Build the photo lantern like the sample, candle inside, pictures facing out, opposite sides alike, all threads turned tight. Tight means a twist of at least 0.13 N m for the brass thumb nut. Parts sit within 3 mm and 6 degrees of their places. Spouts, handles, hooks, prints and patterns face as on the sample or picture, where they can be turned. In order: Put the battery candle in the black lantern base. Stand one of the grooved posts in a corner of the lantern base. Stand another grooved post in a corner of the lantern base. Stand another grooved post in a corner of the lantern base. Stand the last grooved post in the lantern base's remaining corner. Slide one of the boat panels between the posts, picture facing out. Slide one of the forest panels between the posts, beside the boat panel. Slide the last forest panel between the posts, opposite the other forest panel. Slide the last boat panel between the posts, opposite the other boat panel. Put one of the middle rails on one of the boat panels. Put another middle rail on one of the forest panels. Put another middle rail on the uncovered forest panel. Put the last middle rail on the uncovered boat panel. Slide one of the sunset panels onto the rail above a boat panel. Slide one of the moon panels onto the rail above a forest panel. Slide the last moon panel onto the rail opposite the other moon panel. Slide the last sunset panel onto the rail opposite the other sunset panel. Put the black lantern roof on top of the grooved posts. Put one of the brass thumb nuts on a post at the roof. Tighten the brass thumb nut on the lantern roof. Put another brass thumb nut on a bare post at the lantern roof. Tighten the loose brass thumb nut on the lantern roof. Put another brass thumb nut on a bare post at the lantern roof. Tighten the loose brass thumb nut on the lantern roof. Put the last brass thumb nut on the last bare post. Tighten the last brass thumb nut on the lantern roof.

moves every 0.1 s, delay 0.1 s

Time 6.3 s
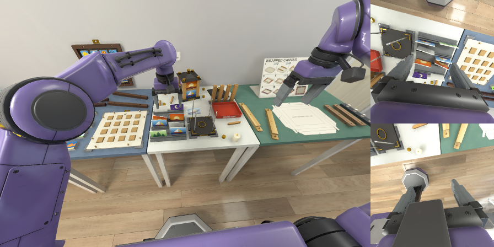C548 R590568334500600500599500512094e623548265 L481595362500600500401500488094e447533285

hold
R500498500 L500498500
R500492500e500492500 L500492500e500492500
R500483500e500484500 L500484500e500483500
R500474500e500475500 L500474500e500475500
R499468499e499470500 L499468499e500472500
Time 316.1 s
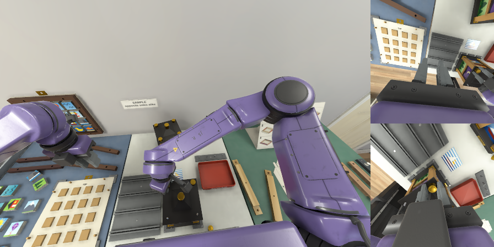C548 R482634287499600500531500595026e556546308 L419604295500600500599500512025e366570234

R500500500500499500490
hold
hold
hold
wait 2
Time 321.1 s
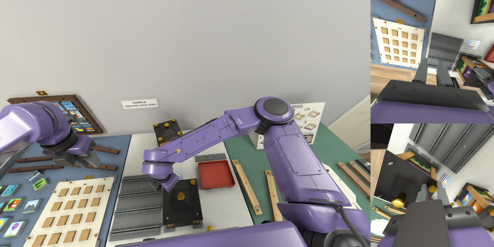C548 R482634287500600500416500554025e560563313 L419604295500600500599500512025e366570234

R500500499501434500500
R500500500501434500500
R500500500500434500500
R500500500500434500500
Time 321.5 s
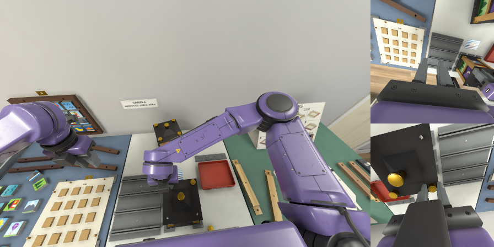C548 R482634287500600501402500480025e559559312 L419604295500600500599500512025e366570234

R500500500500435500500
R500500500500435500500
R500500500501434500500
R500499500501434500500
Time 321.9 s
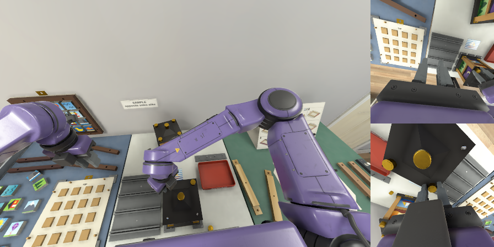C548 R482634287500600500444500417025e558555311 L419604295500600500599500512025e366570234

R500500499500434500500
R501500500500435499500
R501500500500434499500
R500499500501434500500
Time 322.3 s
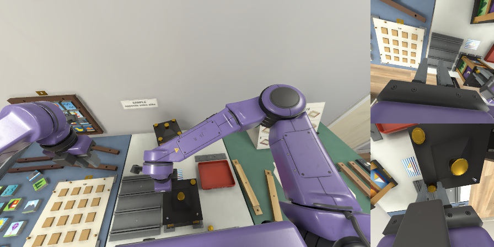C548 R482635286500600500518500402025e558552310 L419604295500600500599500512025e366570234

R500499500500434500500
R500500500500434500500
R500500500500434499500
R500500500500434500500
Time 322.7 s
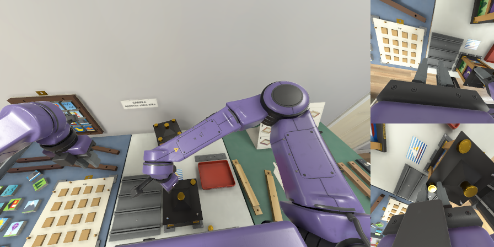C548 R482634287500600500582501443025e557550310 L419604295500600500599500512025e366570234

R500500500500435500500
R500500500500436500500
R501500500501443500500
R500500500501453499500
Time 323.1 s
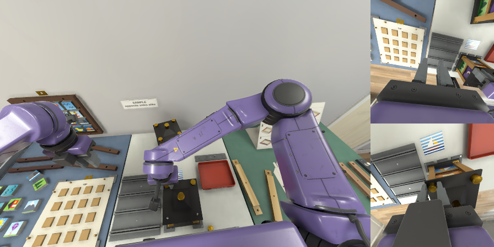C548 R482634287499600500599501516025e557548309 L419604295500600500599500512025e366570234

R500500500500471500500
R500500500500486500500
R500500500500496500500
R501500500500499500475
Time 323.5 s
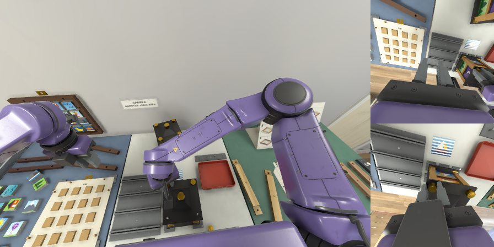C548 R482634287499600500588500548025e557547308 L419604295500600500599500512025e366570234

hold
hold
hold
hold
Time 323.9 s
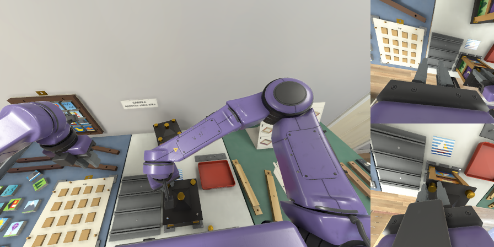C548 R482634287499600500588500548024e557547308 L419604295500600500599500512025e366570234

hold
hold
hold
R500500500500513500500
R500500500500528500500
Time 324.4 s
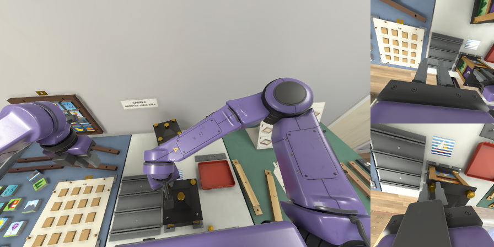C548 R482634287499600500588500548019e557547308 L419604295500600500599500512025e366570234

R500500500500545500500
R500500500500556500500e499501501
R500500500500563500500
R500500500500565500500
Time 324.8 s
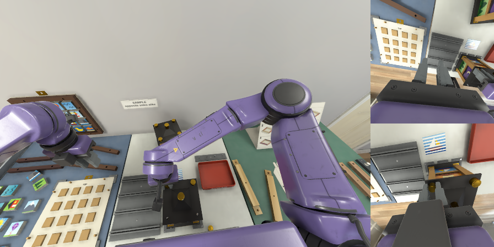C548 R482634287500600500600500507019e557548309 L419604295500600500599500512025e366570234

R500500500499566501500
R500500500499566501500
R500500500500566501500
R500500500500566500500
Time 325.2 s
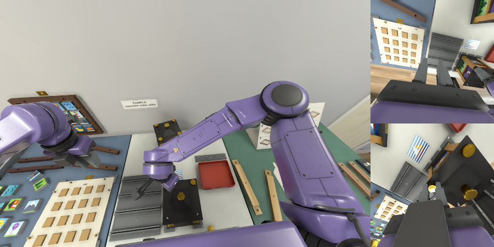C548 R482635287500600500576500435019e557550310 L419605295500600500599500512025e366570234

R500500499500567500500
R500500499500567501500
R501500499500566501500
R501500499500566501500
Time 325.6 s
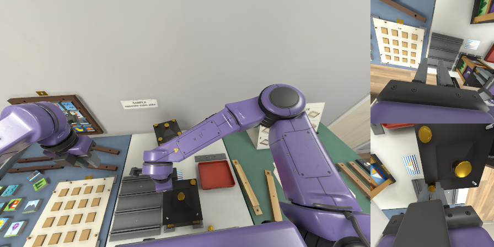C548 R482635287500600500508500400019e557552310 L419605295500600500599500512025e366570233

R501500499500566501500
R501500499499565501500
R500500499499558501500e503507502
R500500499499548501500
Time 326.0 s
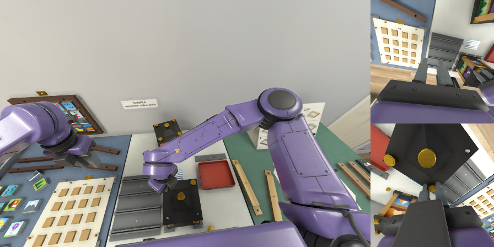C548 R482635287500600501436501423019e558555311 L419605295500600500599500512025e366570233

R500500499499535500500
R500500499499526500500
R500500499499524501500
R500500499500525501500
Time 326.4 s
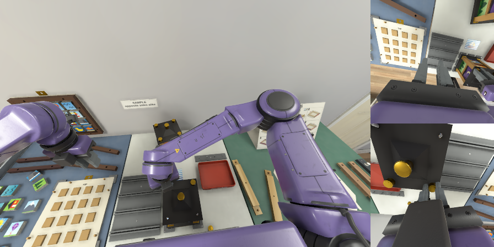C548 R482635287500600501408500462019e558557312 L419604295500600500599500512025e366570233

R500500499500527501500
R500500499500528501500
R500500499500529501500
R500500499500529501500
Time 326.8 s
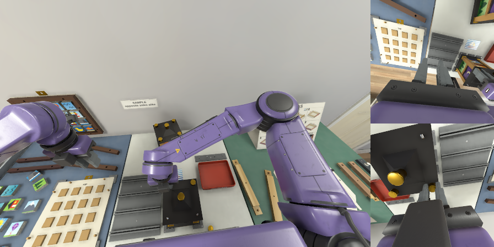C548 R482635287500600501400500492019e559558312 L419605295500600500599500512025e366570233

R500500499500529501500
R500500499500529501500
R500500499500529501500
R500500499500529501500
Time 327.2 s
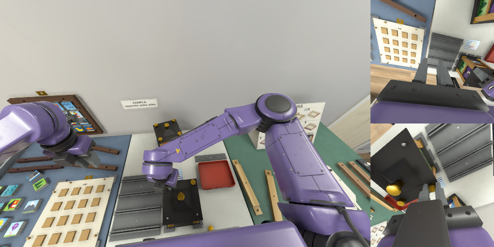C548 R482635287500600500403500525019e559560312 L419605295500600500599500512025e366570233

R500500499500524501500
R500500499500518501500
R500500499500497500500
hold
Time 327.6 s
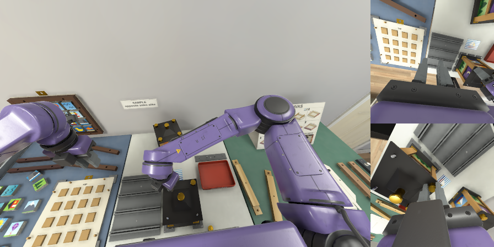C548 R482635287500600500414500551019e559562313 L419605295500600500599500512025e366570233

hold
hold
hold
hold
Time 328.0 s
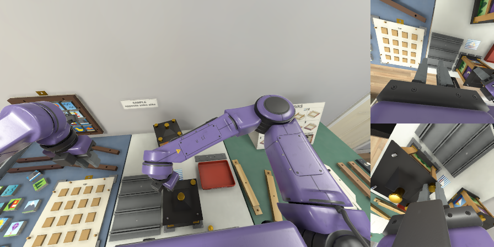C548 R482635287500600500411500546019e559562313 L419605295500600500599500512025e366570234

hold
R500500500500498500510
R500500500500499500507
R500499500500499500500
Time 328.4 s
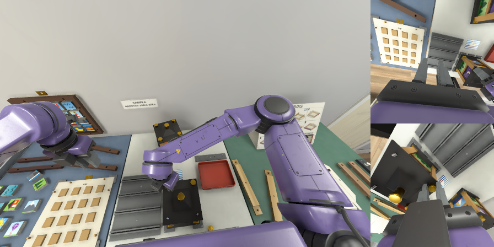C548 R482635287500600500411500546029e559562313 L419604295500600500599500512025e366570234

R500496500
R500492500
R501484500
R501477500
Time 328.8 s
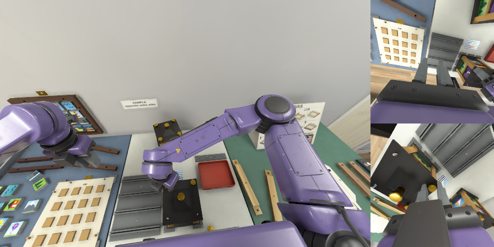C548 R482634287500600500411500545026e559561313 L419605295500600500599500512025e366570234

R501471500
R500470500
R500475500
R500482500
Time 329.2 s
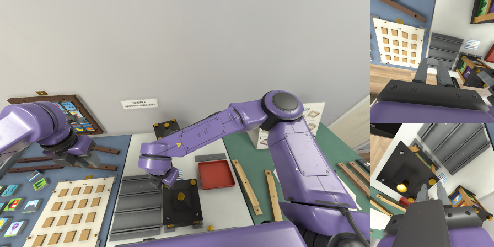C548 R482625287500600500411500545026e561557312 L419604295500600500599500512025e366570234

R500491500
R500496500
hold
hold
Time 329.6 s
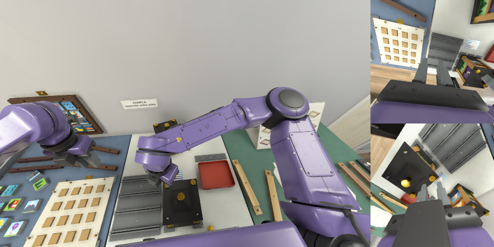C548 R482620287500600500411500545026e561554311 L419605295500600500599500512025e366570234

B499500500
B491500500
B476500500
B460500500
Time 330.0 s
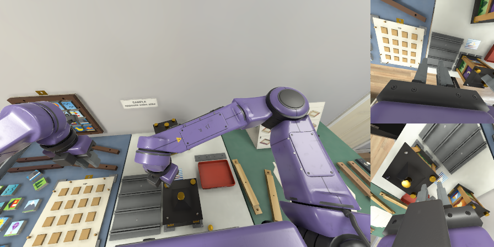C548 R482620286500600500411500545026e561554311 L419605295500600499599500512025e366570233

B449500500
B444500501
B447500501
B457500500
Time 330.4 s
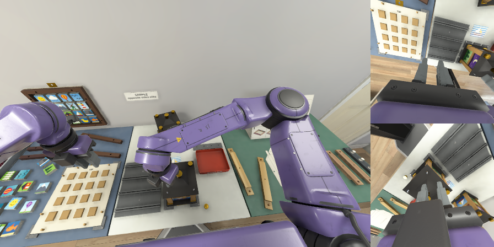C548 R482620287500600501411500545026e561555315 L419604296500600500599500512025e366570238

B472500500
hold
hold
hold
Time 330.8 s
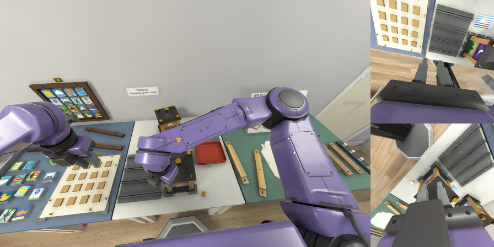C547 R482620287500600501411500545026e561555312 L419604296500600500599500512025e366570235

hold
hold
hold
hold
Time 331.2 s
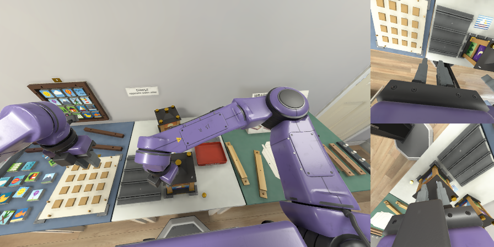C548 R482620287500600500411500545026e561554311 L419604295500600500599500512025e366570234

hold
R502501502500495500500
R505501501500489500508
R510502501500477500500
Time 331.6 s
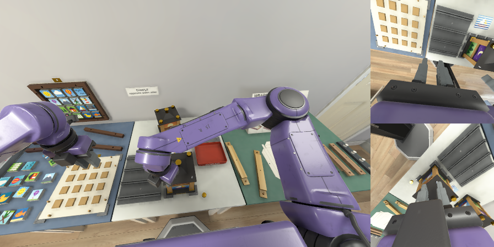C548 R482620287500600500410500543026e561554311 L419605295500600500599500512025e366570233

R515504503500467500500
R519505505500456500500
R522506506500448500500
R524507505500444500500
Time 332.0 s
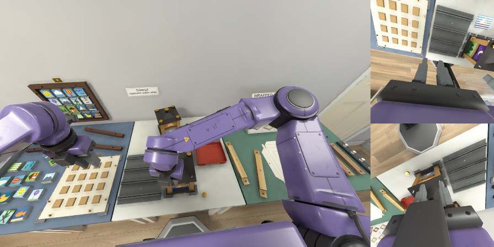C548 R487622288500600500400500504034e566554311 L419604295500600500599500512025e366570234

R524507505500442500500
R524507505500442500500
R524506506500442500500
R524506506500443499500
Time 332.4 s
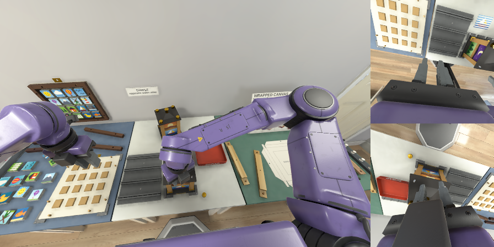C548 R495624290499600500420500440034e574552309 L419604295500600500599500512025e366570234

R524506506500443499500
R524507506500442499500
R525507506500442500500
R525507506500442500500
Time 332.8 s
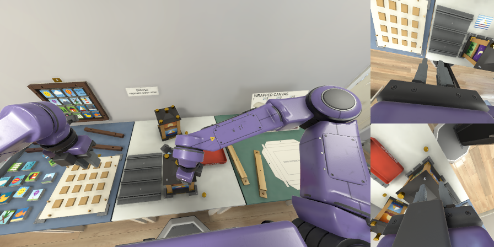C548 R503626292500600500475500403034e583551306 L419605295500600500599500512025e366570233

R525507505500442500500
R524507505500442500500
R524507505500442500500
R524509506500442499500
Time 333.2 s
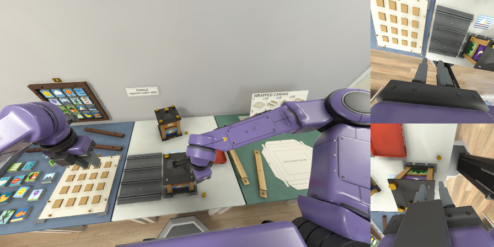C548 R512629294499600500542500409034e591550302 L419604295500600500599500512025e366570233

R524514506501442499500
R524523506501443499500
R524534505500443500500
R524548505500444500500
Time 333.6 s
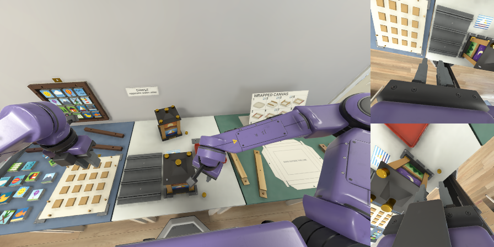C548 R520635296500600500590500456034e598550298 L419604295500600500599500512025e366570234

R523559505500445500500
R522563504500449499500
R519559503501455499500
R514545502501466500500e495516508
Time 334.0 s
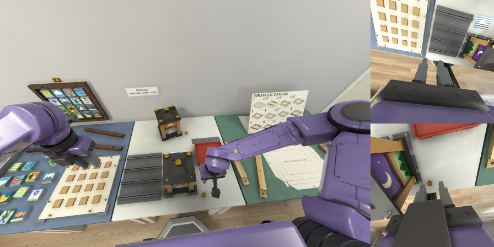C548 R528654297500600499598500518034e600556299 L419604295500600500599500512025e366570233

R509530501500477500500
R505515501500488500500
hold
hold
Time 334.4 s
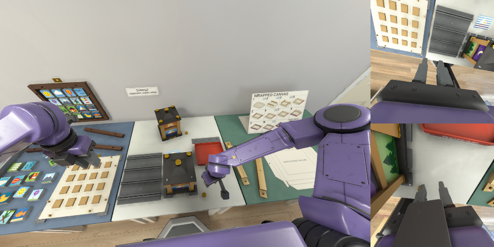C548 R531665298500600500590500543034e599560301 L419605295500600500599500512025e366570233

hold
hold
R499495500
R498489499
R496477499
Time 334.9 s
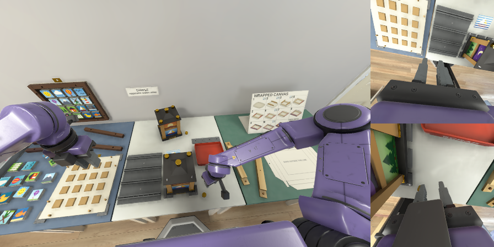C548 R531664298500600500590500544034e599560301 L419605295500600500599500512025e366570233

R492468497
R487465493
R484472488
R485493482
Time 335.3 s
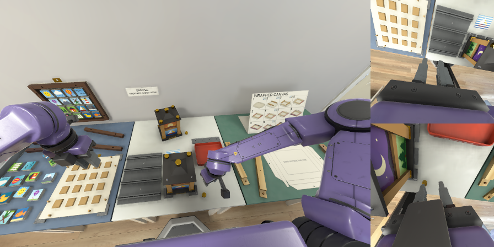C548 R528654297500600500590500543034e599555300 L419605295500600500599500512025e366570234

R488515478
R493535478
R497545481e480530519
R500546487
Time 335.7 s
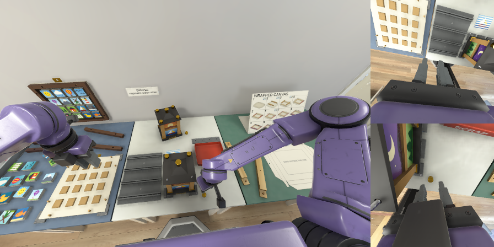C548 R524659290500600500590500543034e593556304 L419605295500600500599500512025e366570234

R500541492
R500532497
R500524499
R500516500
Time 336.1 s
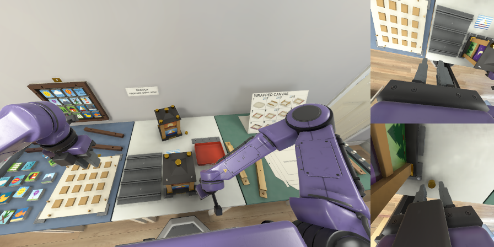C548 R524672287500600500590500543034e587566308 L419604295500600500599500512025e366570234

R500510500
R500505500
hold
hold
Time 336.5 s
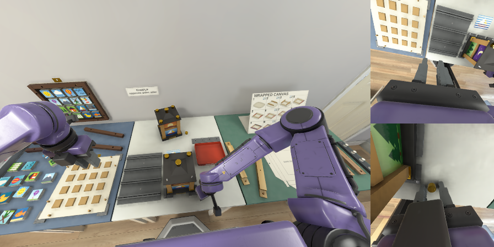C548 R524676287500600500590500543034e586569309 L419604295500600500599500512025e366570234

hold
R500500500500500500482
hold
hold
hold
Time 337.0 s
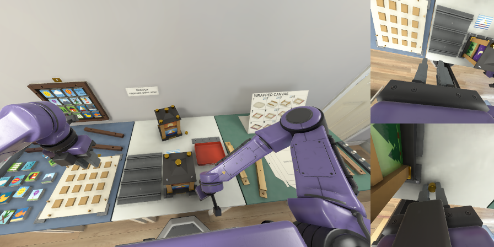C548 R524676287500600500590500543020e586569309 L419604295500600500599500512025e366570234

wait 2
R500495500
R500489500
R500477501
R500466503
R498454507500499500500e516471487
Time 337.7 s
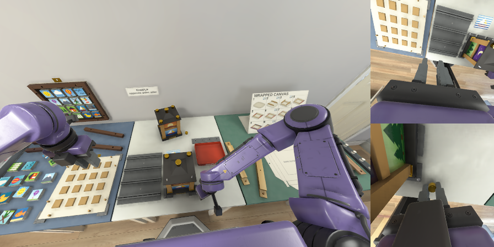C548 R524671287500600500590500543020e587566309 L419604295500600500599500512025e366570233

R497446511
R494441514500498500500
R492439516500497500500
R489437514500495500500
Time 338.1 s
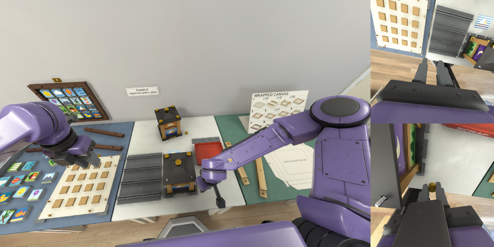C548 R523653291500600500589500545020e593555304 L419604295500600500599500512025e366570234

R486436510500493500500
R481439505500491499500
R476444502500489499500
R469455499499485499500
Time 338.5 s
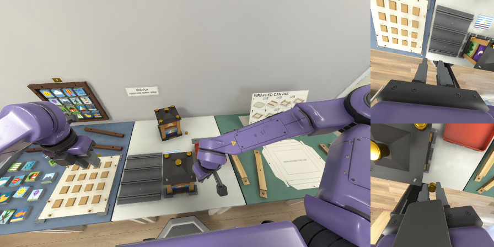C548 R518632294500600501585500552020e595545297 L419604295500600500599500512025e366570234

R462467499499482500500
R456480499499479500500
R453489499500478501500
R451495499500477501500
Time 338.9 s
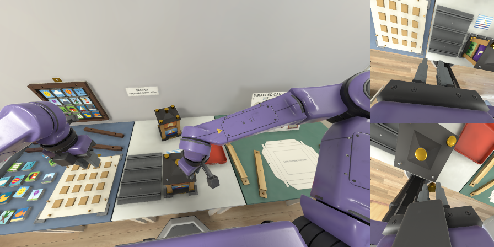C548 R505621294501600500573499569020e586538299 L419604295500600500599500512025e366570234

R451499499500476501500
R452501499500477500500
R455503499500478501500
R462506499500482501500
